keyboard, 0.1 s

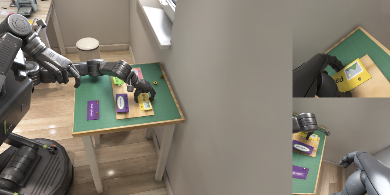R -268 500 575, 0 100 0, 99 0 -17, 74, tips 15 2 124, 23 92 126, 7 91 125, -10 41 66, -21 39 60. L 30 758 752, 1 100 0, -97 1 -24, 57, tips 15 -12 124, 23 -84 126, 7 -83 126, -10 -40 64, -22 -39 58. Base. Camera 1563, 4 70 71, 100 -6 0

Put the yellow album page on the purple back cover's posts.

L> a1 r10 e1 x15 thumb 0 1 0 ring 0 0 -1
